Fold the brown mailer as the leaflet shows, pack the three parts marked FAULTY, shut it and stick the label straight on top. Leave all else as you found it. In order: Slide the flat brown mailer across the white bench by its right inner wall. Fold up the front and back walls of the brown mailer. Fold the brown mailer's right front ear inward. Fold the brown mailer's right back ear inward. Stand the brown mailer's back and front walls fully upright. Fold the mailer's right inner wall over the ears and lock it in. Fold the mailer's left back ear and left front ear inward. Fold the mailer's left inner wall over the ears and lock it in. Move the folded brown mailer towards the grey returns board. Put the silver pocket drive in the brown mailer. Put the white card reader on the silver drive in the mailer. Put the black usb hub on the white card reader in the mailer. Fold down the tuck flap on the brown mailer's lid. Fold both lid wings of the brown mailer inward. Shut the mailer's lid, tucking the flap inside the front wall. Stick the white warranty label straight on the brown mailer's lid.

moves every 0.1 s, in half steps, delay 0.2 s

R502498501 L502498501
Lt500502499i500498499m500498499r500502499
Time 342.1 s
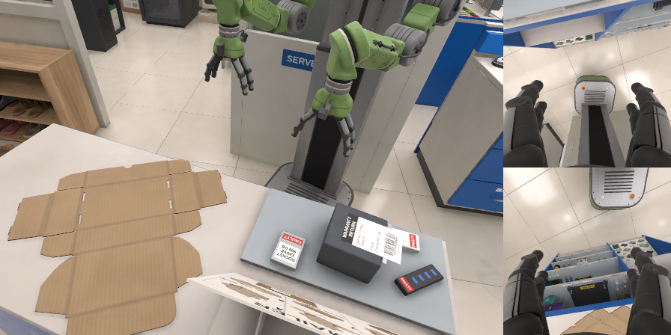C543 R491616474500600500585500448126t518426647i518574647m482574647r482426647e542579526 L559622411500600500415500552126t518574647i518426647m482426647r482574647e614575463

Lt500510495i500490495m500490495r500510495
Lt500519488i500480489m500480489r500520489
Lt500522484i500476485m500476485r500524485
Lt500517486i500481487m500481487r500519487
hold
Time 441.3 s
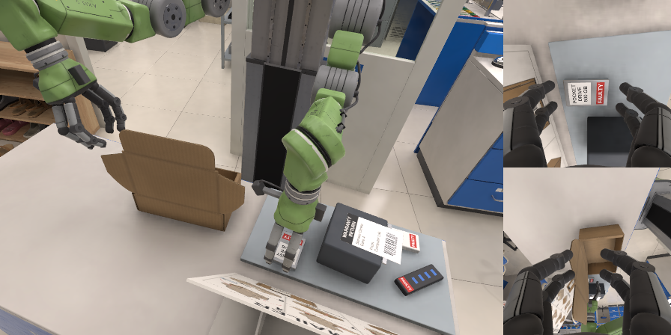C543 R433597373539591487534499594040t518472646i518528646m482528647r482472647e452558444 L531636338500600500545500589097t518556646i518443647m482444647r482556647e557584410

L502506501
hold
hold
hold
hold
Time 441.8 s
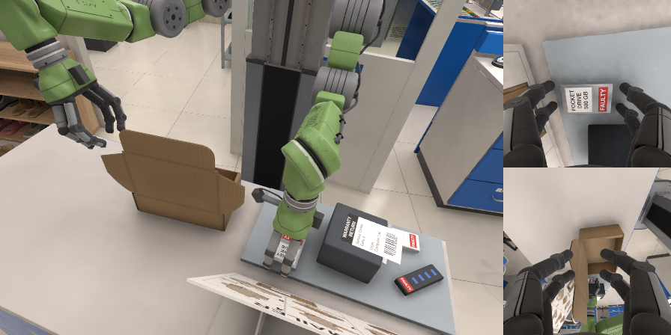C543 R433597373539591487534499594040t518472646i518528646m482528647r482472647e452558444 L531639338500600500545500589097t518556646i518443647m482444647r482556647e557585411

hold
L503498504
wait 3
Lt500496500i500504500m500504500r500495500
hold
Lt500496500i500504500m500504500r500495500
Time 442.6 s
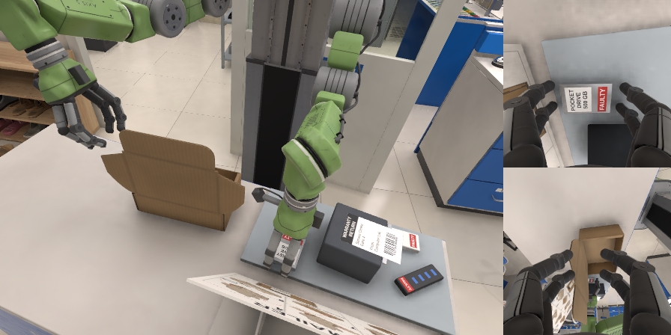C543 R434597374539591487534499594040t518472646i518528646m482528647r482472647e452558444 L531639338500600500545500589093t518554646i518445647m482445647r482553646e557585411

Li500504500m500504500r500495500
Lt500498500i500505500m500504500r500495500
Lt500498500m500504500r500495500
Lt500497500i500505500m500504500r500495500
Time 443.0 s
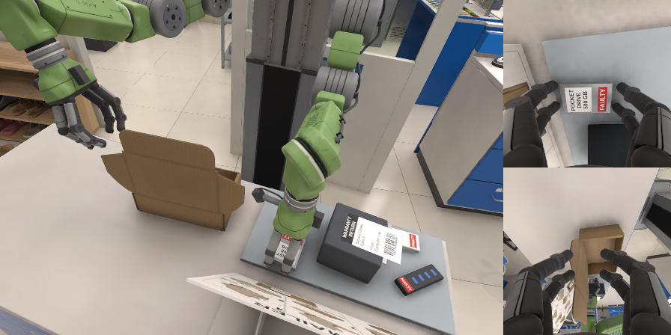C543 R434597374539591487534499594040t518472646i518528646m482528647r482472647e452558444 L531639338500600500545500589085t518551646i518450647m482450647r482548646e557585411

Lt500497500i500505500m500505500r500495500
Lt500496500i500499500m500505500r500500501
Lt500496500i500499500m500499500r500500501
Lm500499500r500499500
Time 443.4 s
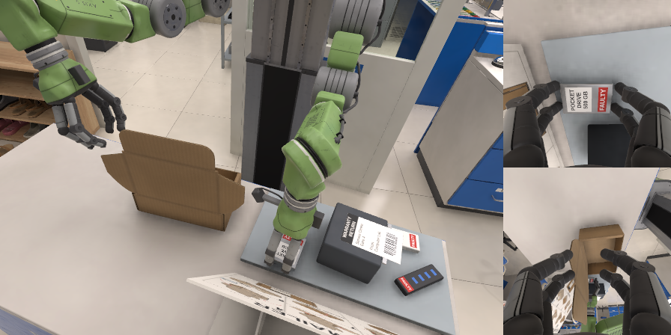C543 R434597373539591487534499594040t518472646i518528646m482528647r482472647e452558444 L531639338500600500545500589080t518548646i518452647m482453647r482547647e557585411

Lt500502500r500501500
Lt500497500i500508500m500509500r500493500
Lt500491500i500517499m500518499r500485499
Lt500486499i500523498m500523497r500478497
Lt500486499i500520498
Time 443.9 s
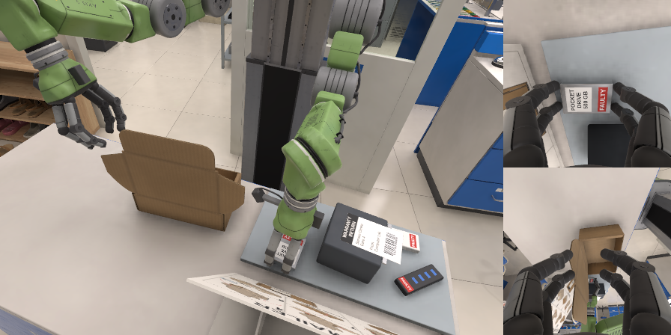C543 R434597374539591487534499594040t518472646i518528646m482528647r482472647e452558444 L531639338500600500545500589077t518546646i518453647m482454647r482547647e557585411

hold
hold
L502464501
L502430501501502498500
L500402504501506498500
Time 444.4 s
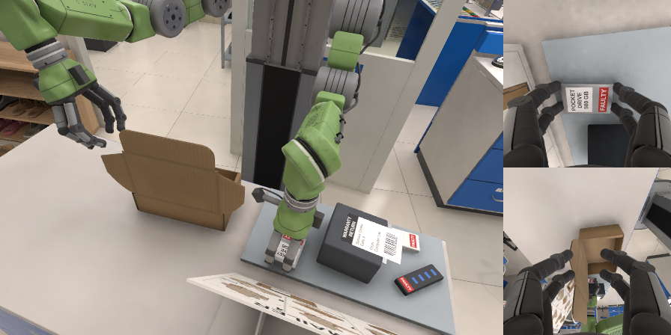C543 R434597373539591487534499594040t518472646i518528646m482528647r482472647e452558444 L531637338500600500545500589075t518545647i518454647m482455647r482546647e557584411

L496396511500510500500
L493414521500522500500
L490446531500532500500
L487472536503540499500
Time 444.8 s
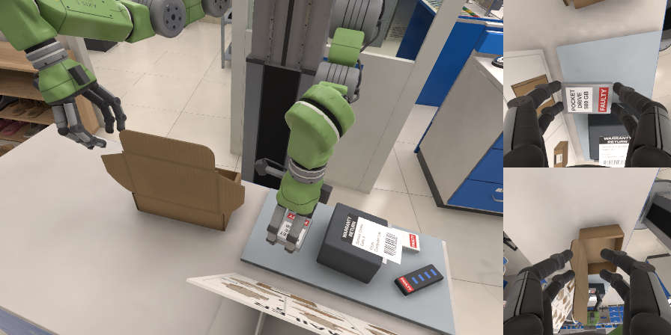C543 R434597373539591487534499594040t518472646i518528646m482528647r482472647e452558444 L530618340500600499553501585075t518545647i518454647m482455647r482546647e556580409

L486484538503540499500
L487494536500540500500
L489498537500540500500
L489498537500540500500
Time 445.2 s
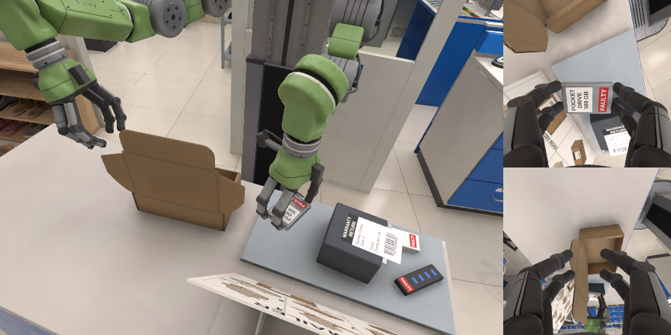C543 R433597374539591487534499594040t518472646i518528646m482528647r482472647e452558444 L527615347500600500575500567075t518545647i518454647m482455647r482546647e556579414

L489498537500540500500
L486498538500540500500
L486498538502540501500
L484498537502540501500
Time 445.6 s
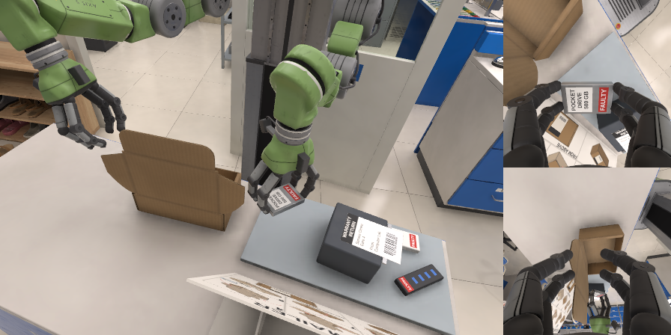C543 R434597374539591487534499594040t518472646i518528646m482528647r482472647e452558444 L524614356500600499592500539075t518545647i518454647m482455647r482546647e556579420

L482500536500538500500
L478500536500540500500
L470500538501540498500
L452500537500538500500
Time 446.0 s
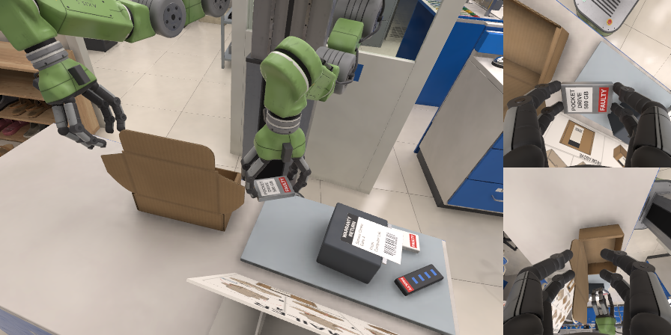C543 R433597374539591487534499594040t518472646i518528646m482528647r482472647e452558444 L520615362500600500599500514075t518545647i518454647m482455647r482546647e557579425

L431504537502536501500
L408506529502528501500
L394508522500520500500
L387506518499514502500
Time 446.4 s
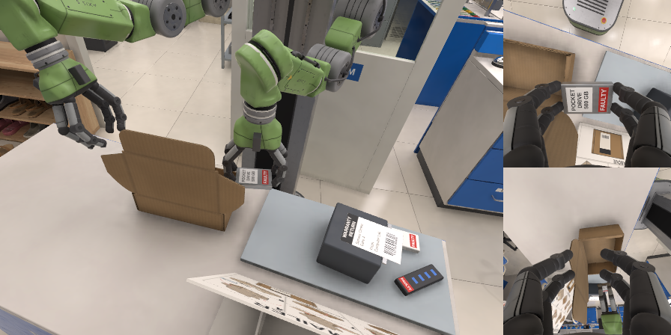C543 R434597374538591487534500594040t518472646i518528646m482528647r482472647e452558444 L503616370501600500599499487075t518545647i518454647m482455647r482546647e552578426

L390510517499512502500
L403522515499512502500
L418540512501510503500
L449562506
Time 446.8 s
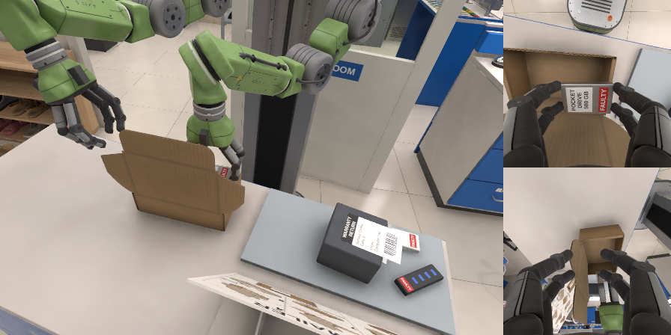C543 R433597373539591487534499594040t518472646i518528646m482528647r482472647e452558444 L483619372501600500598499479075t518545647i518454647m482455647r482546647e539577421

L480576498
L500578496
L505568496
L505552498
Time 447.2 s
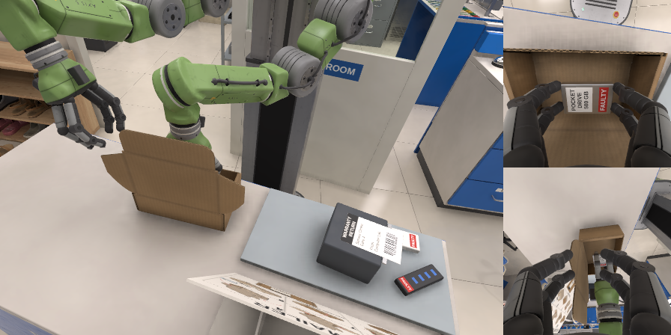C543 R433597374539591487534499594040t518472646i518528646m482528647r482472647e452558444 L476634372501600501597499476075t518545647i518454647m482455647r482546647e535580421

L505534498
L504516500
hold
hold
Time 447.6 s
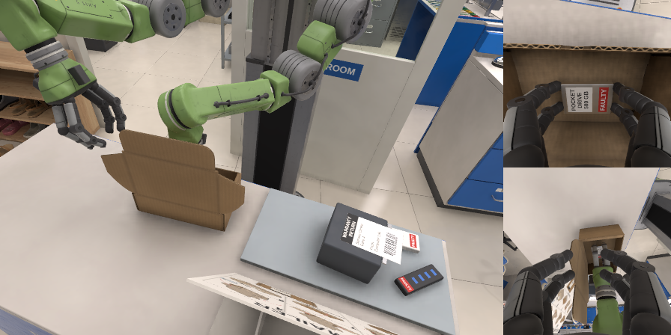C543 R433597374539591487534499594040t518472646i518528646m482528647r482472647e452558444 L476642372500600501597500477075t518545647i518454647m482456647r482546647e536582421

Lt500490499i500515499m500515499r500484499
L502500501t500497500i500505500m500505500r500494500
Lt500501500i500499500m500499500r500501500
Lt500501500i500499500m500499500r500501500
Lt500502500i500498500m500498500r500501500
Lt500502500i500498500m500498500r500502500
Lt500504500i500496500m500496500r500504500
Lt500503500i500497500
Lm500497500r500501500
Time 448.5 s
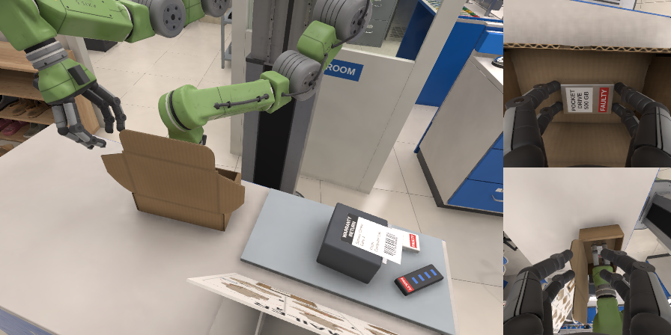C543 R433597374539591487534499594040t518472646i518528646m482528647r482472647e452558444 L476642372500600500597500477084t518550647i518450647m482451647r482551647e536582421

hold
L504492502
L504454505
L505412507
L512392507
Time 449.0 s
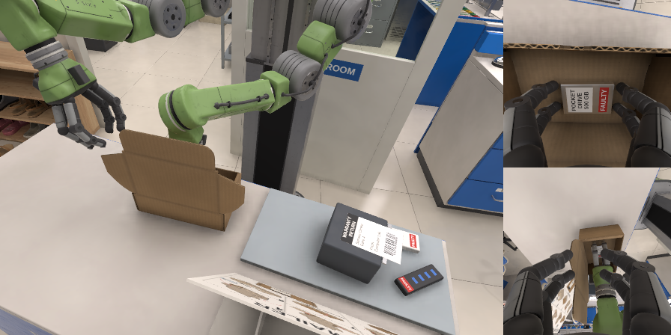C543 R433597374539591487534499594040t518472646i518528646m482528647r482472647e452558444 L476641372500600500597500477086t518551647i518449647m482449647r482551647e536581421

L527396506498496499500
L560426499501490498500
L590460490501484498500
L609482485501480498500
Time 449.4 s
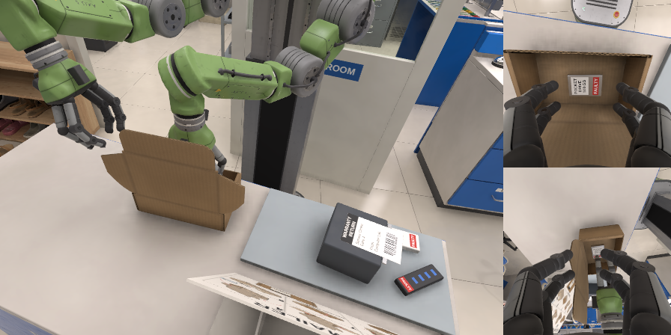C543 R433597374539591487534499594040t518472646i518528646m482528647r482472647e452558444 L482619373500600499598500480086t518551647i518449647m482449647r482551647e539579422

L614488483501478498500
L614492483501478498500
L613494482501476498500
L613494482501472498500
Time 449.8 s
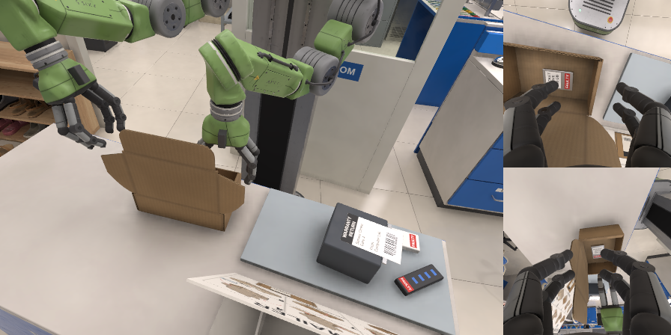C543 R434597373539591487534499594040t518472646i518528646m482528647r482472647e452558444 L502616370500600500600500493086t518551647i518449647m482449647r482551647e551580426

L612496480501468498500
L607498477501466498500
L602500476501462498500
L597500478499462497500
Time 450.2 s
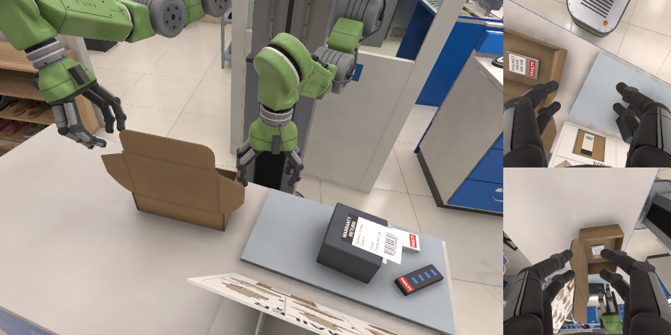C543 R433597374539591487534499594040t518472646i518528646m482528647r482472647e452558444 L524615366500600500599500513086t518551647i518449647m482449647r482551647e560581429

L593500476498462499500
L592498478498460499500
L592498478501460498500
L592498478501462498500
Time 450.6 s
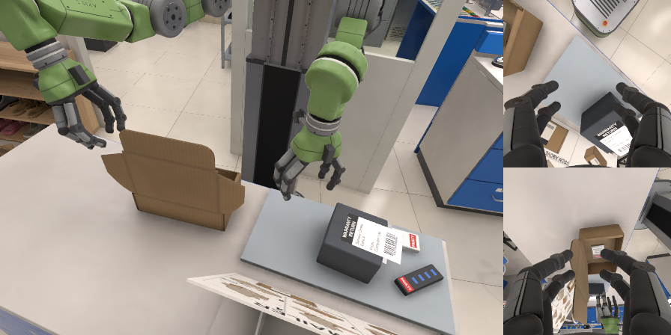C543 R434597374539591487534499594040t518472646i518528646m482528647r482472647e452558444 L544616360499600500592501540086t518551647i518449647m482449647r482551647e566581429

L590498477499462497500
L590500479499462497500
L590500477498462499500
L592500478500462500500
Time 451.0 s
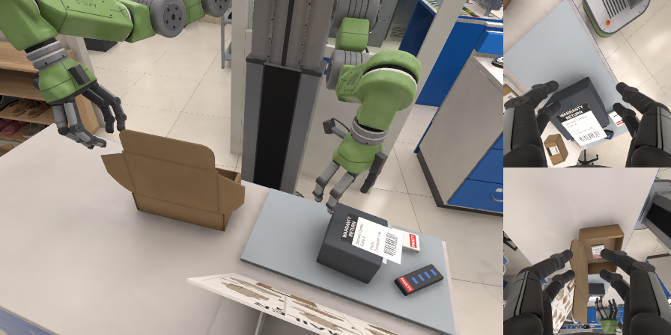C543 R434597374539591487534499594040t518472646i518528646m482528647r482472647e452558444 L563615356500600500577500564086t518551647i518449647m482449647r482551647e570581427

L592498478500462500500
L591498480499462497500
L590500479499462497500
L580508480499464497500
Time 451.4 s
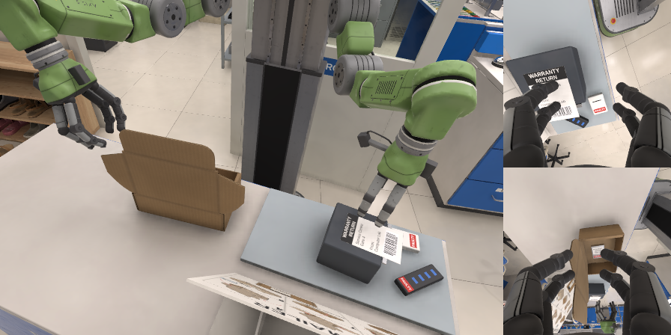C543 R434597373539591487534499594040t518472646i518528646m482528647r482472647e452558444 L582616350499600501556500583086t518551647i518449647m482449647r482551647e575581421

L569518483498470499500
L541514493498482499500
hold
hold
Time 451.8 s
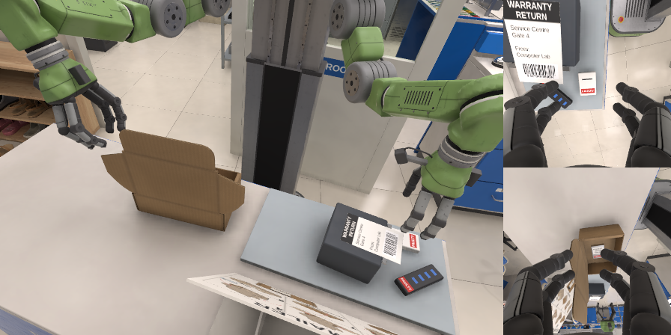C543 R434597373538591487534499594040t518472646i518528646m482528647r482472647e452558444 L598619346500600500535500594086t518551647i518449647m482449647r482551647e580582416

hold
L499498502
hold
L500498500500510500500t500493500i500506500m500505500r500495500
